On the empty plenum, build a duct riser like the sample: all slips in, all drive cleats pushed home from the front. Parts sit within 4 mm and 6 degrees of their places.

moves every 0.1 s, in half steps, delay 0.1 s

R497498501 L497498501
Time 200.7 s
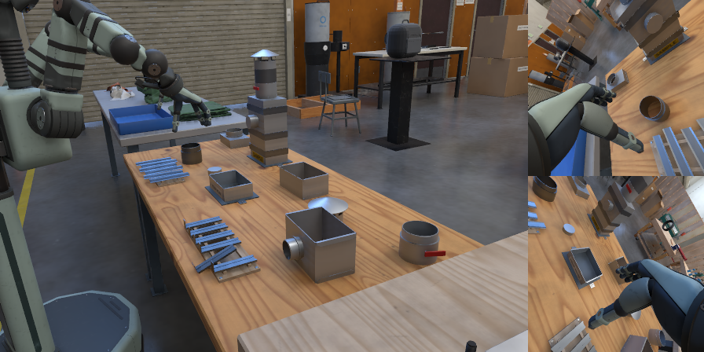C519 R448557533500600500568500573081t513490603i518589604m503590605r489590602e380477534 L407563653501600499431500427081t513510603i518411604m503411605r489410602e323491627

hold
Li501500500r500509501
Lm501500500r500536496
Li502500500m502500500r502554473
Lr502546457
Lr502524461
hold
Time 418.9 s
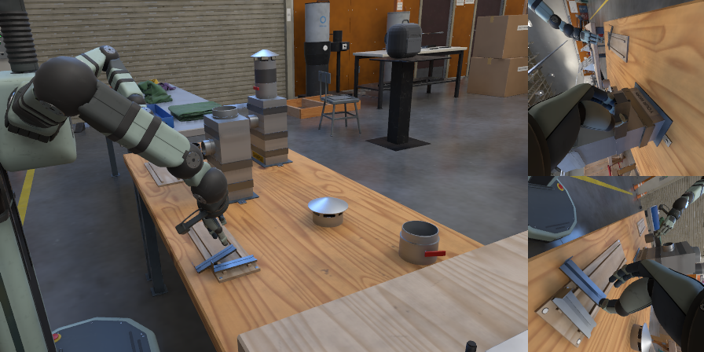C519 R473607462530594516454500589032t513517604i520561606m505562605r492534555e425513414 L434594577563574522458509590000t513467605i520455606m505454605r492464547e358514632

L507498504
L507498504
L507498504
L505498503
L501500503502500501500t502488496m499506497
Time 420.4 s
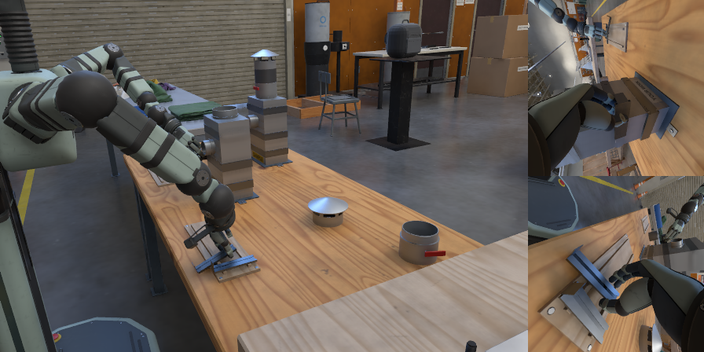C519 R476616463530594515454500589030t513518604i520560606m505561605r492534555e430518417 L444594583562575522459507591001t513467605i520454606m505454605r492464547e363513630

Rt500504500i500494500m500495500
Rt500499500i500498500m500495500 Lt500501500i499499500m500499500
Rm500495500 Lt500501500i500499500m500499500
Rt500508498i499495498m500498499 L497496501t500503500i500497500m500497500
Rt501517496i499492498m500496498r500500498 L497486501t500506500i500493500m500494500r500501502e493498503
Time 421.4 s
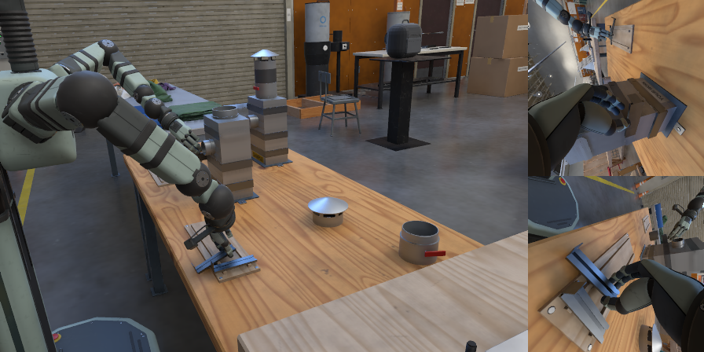C519 R476617463530594515454500589021t512522604i520555606m505556605r492534552e431518417 L442588581563575522459507591016t513475605i520446606m505446605r492466553e360510630

L446508484r500500502
Rr500500498 L450510485
L464524489
Rr500501498 L480536494
L494530498
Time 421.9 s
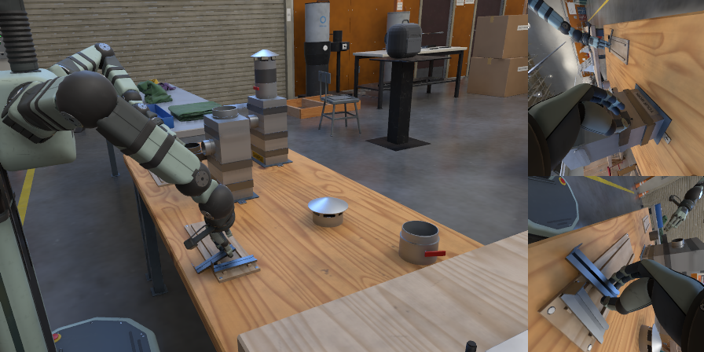C519 R476617463530594515454500589020t512522604i520554605m505555605r492534550e431519417 L430593578563575522459507591016t513475605i520447606m506446605r492466555e355512633

L505516503
Rr500501498 L515506507
L523500512
L533498519
L543498522
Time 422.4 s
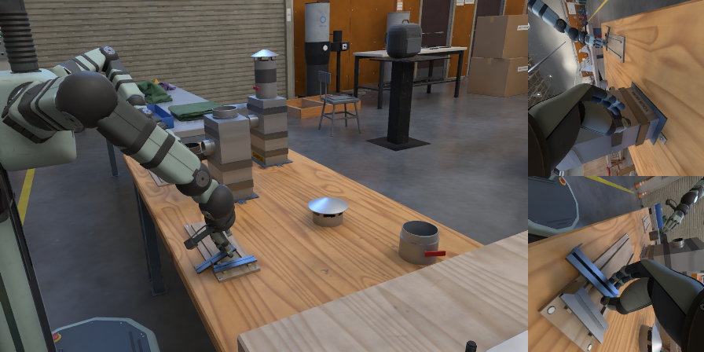C519 R476617463530594515454500589020t512522604i520554605m505555605r492536547e431518417 L434596580562575522459507591016t513475605i520447606m506446605r492466555e358515633

L541498521e519502493
Re498506496 L533498519
L522498514
L512498508
L505500503
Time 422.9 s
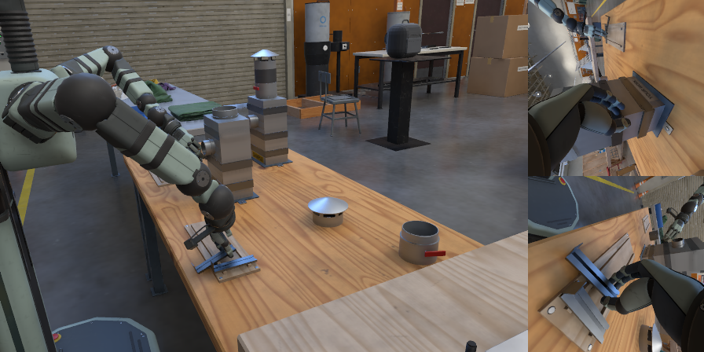C519 R476617463530594515454500589020t512522604i520554605m505555605r492536547e430519417 L444596584562575522459507591016t513475605i520447606m506446605r492466555e362515631

hold
L499498502
hold
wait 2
R497480501 L481490493t500501500i500499500m500499500
R496460502500502500500 L468478480502500501500
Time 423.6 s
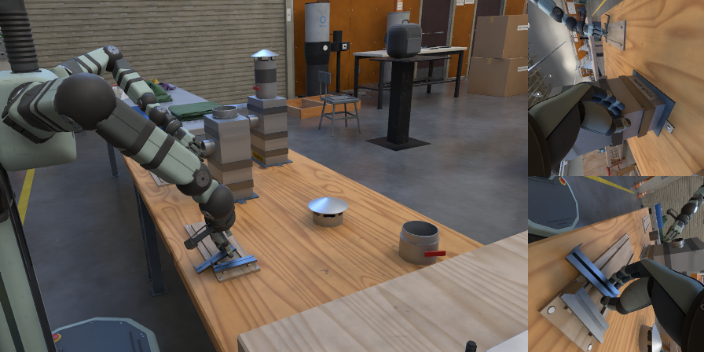C519 R476617463530594515454500589020t512522604i520554605m505555605r492536547e430519417 L445596585562575522459507591016t513475605i520447606m506447605r492466555e363515631

R491442513497504501500 L468466461511506502500
R486432526491508504500 L473460442521512504500
R480434549481516504500 L479456429527516506500
R474444567475520505500 L482454424532516506500
R470444573474522507500 L482452424532516506500
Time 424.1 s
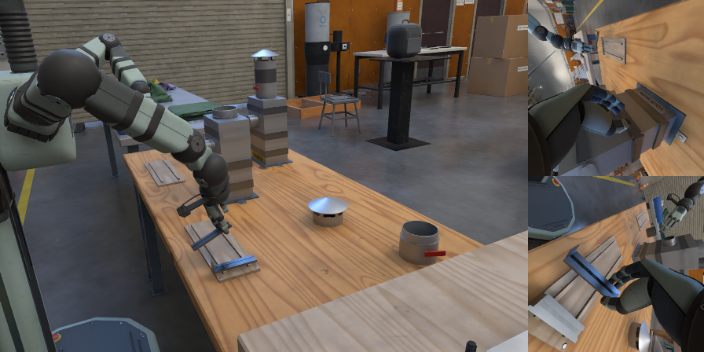C519 R474604468530595509459504591020t512522604i520554605m505555605r492536547e426508417 L438588574562574526465496594018t513476605i520446606m506446605r492466555e366502624

R469444575474522507500e517442556 L482452424532518506500
R469444578474522507500e520442570 L480450423532518506500
R469444578474522507500 L480450423532516506500
R470444576474522507500 L482452424532516506500e500438381
R470444576476524508500 L482452424532516506500e491450388
